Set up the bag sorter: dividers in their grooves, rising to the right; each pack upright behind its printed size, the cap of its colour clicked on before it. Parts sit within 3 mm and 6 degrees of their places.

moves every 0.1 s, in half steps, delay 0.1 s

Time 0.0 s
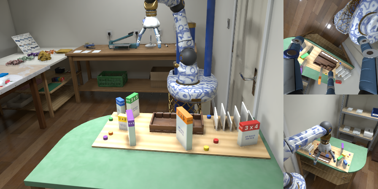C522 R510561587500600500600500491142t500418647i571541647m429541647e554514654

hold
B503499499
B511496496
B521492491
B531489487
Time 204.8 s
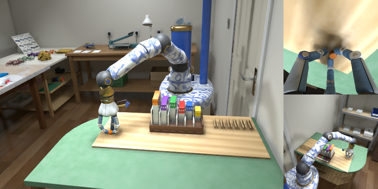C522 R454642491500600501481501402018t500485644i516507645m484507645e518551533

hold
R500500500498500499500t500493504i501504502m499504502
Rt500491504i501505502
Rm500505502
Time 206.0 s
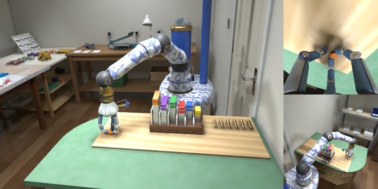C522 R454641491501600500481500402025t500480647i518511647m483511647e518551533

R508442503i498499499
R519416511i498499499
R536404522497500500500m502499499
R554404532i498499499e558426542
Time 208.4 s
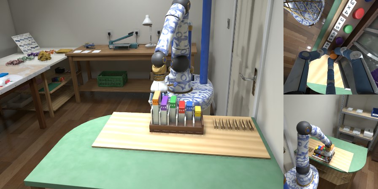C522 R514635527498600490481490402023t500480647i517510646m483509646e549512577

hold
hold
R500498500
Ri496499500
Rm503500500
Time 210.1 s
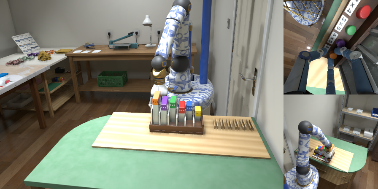C522 R514638527498599490481490402023t500480647i517510646m483509647e549514573

Rt500498500i499501499m501502499
Rt500496500i501502499m499503499
Rt500495500i501503499m499503499
Rt500495500i502502500m498502500
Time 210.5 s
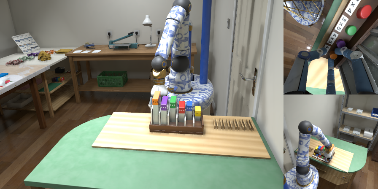C522 R514638527498599490481490402027t500478646i518511646m482512646e549514573

hold
R500494500i502500501m498500501
R500486500t500501500i500499501m500498501
R500482500t500504500i497497500m503497500
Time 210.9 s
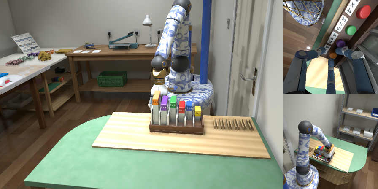C522 R514637527498599490481490402031t500475646i520512646m480512647e549513574

R500482500499500502500t500505500i496497500m504497500
R498486499497500500500t500504500i496497500m504497500
R498492499494500501500t500505500i496498500m504497500
R498496496493500502500t500505500i496498500m504497500
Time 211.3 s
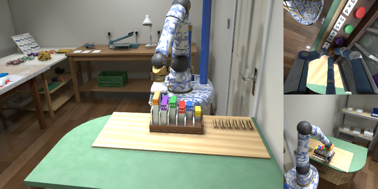C522 R514634526498599488481487403020t500481646i515509646m485508647e549512578

R501498496493500502500t500505500i496498500m505498500
R500500497t500505500i496498500m505498500
R500504500t500505500i496497500m504498500
R500506500t500502499i497498498m503498498
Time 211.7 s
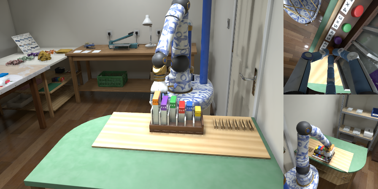C522 R514634526497599485481484403008t500488646i511506647m490506647e548512579

R500508500t500507496i490494494m510494494
R500512500t500501499i498499499m502498499
R500514500t500505498i494497497m506496497
R500516500t500501500i499500500m501500500
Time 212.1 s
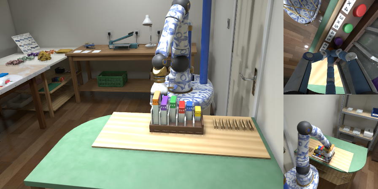C522 R514636526496599485481484403000t500491645i507503644m494503644e548512577

R500520500t500501500
R502522501t500503499i496499499m504499499
R502524501t500508496i490495495m510495495
Rt500513493i484492491m516492491
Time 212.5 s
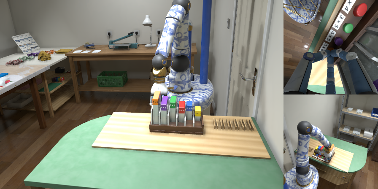C522 R513637525496599484481484403000t500491645i507503643m494503643e548512576

R502520501i483492491m516491490
R503506500t500513493i484492491m516491490
R503492500t500512493
R503476500t500507496i490495495m510494494
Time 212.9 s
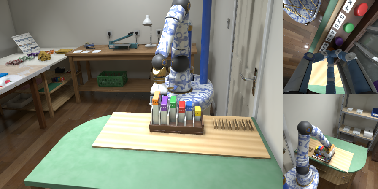C522 R513636525496599485481484403000t500493644i506502643m495503643e548513577

R502466501t500497500i502502500m498501500
R499476502t500490502i510507503m490506503
Rt500490502i510507503m490507503
hold
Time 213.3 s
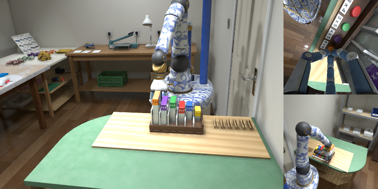C522 R514632526497599485481484403014t500484646i513507646m487507646e548511582

hold
R502482504t500498500i503502500m497502500
R505464511t500493500i507504500m493504500
R504444518t500488500i511506500m489506500
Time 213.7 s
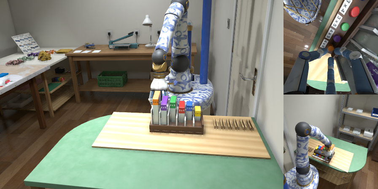C522 R514628527497599485481484403026t500479647i518510646m482511646e547511587

R503430522501500498500t500484500i514508500m486508500
R503420522504500498500t500483500i515509500m484509500e473502592
R503418520507500500500t500485500i513508500m486508500
R502414514511500498500t500491500i509505500
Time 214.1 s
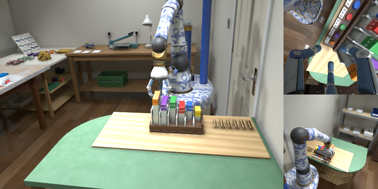C522 R515612531497599486481486403066t500458647i535520647m465520647e542511606

R502410511512500497500
R503408510515500496500
R501414508515500496500
R502432504512500497500
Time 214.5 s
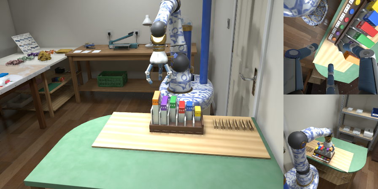C522 R515593534499600495481495402075t500455647i539522647m461523647e541511611

R502454501510500497500
R502478501
hold
hold
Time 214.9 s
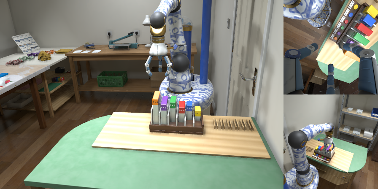C522 R515587534500600500481500402075t500455647i539522647m461523647e542511610

hold
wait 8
R500498500
hold
hold
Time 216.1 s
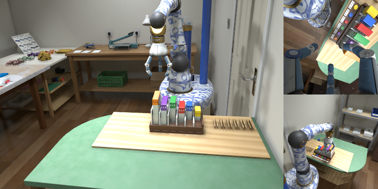C522 R515587534500600500481500402075t500455647i539522647m461523647e542511610

done
